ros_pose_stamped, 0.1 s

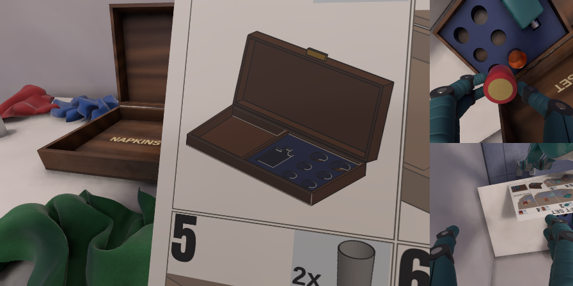R 310 -393 476, 0 0 -100, 0 100 0, 126, tips 0 -75 146, 12 74 147, -12 74 147. L 593 24 143, -1 0 -100, 61 79 0, 41, tips 0 29 145, 12 -29 146, -12 -29 146. Base. Head 17 29. Camera 195 27 204, 84 26 -48, 30 -96 0
right_pose: {position: {x: 0.3105, y: -0.3934, z: 0.4756}, orientation: {x: 0.001, y: 1.000, z: -0.001, w: 0.001}}
right_gripper: {position: 0.1261}
right_thumb: {thumb_x: 0.0000, thumb_y: -0.0749, thumb_z: 0.1456}
right_index: {index_x: 0.0115, index_y: 0.0736, index_z: 0.1467}
right_middle: {middle_x: -0.0115, middle_y: 0.0736, middle_z: 0.1467}
left_pose: {position: {x: 0.5933, y: 0.0241, z: 0.1432}, orientation: {x: -0.324, y: -0.946, z: 0.001, w: 0.004}}
left_gripper: {position: 0.0411}
left_thumb: {thumb_x: 0.0000, thumb_y: 0.0293, thumb_z: 0.1452}
left_index: {index_x: 0.0115, index_y: -0.0292, index_z: 0.1463}
left_middle: {middle_x: -0.0115, middle_y: -0.0287, middle_z: 0.1462}
base: {forward: 0.0000, left: 0.0000, turn_left: 0.000}
head: {pan: 0.301, tilt: 0.498}

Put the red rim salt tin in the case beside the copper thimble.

right_pose: {position: {x: 0.3103, y: -0.3933, z: 0.4756}, orientation: {x: 0.001, y: 1.000, z: -0.001, w: 0.001}}
left_pose: {position: {x: 0.6013, y: 0.0056, z: 0.1262}, orientation: {x: -0.323, y: -0.946, z: -0.001, w: 0.000}}
left_gripper: {position: 0.0261}
left_thumb: {thumb_x: 0.0000, thumb_y: 0.0184, thumb_z: 0.1421}
left_index: {index_x: 0.0115, index_y: -0.0208, index_z: 0.1442}
left_middle: {middle_x: -0.0115, middle_y: -0.0201, middle_z: 0.1443}
head: {pan: 0.299, tilt: 0.497}
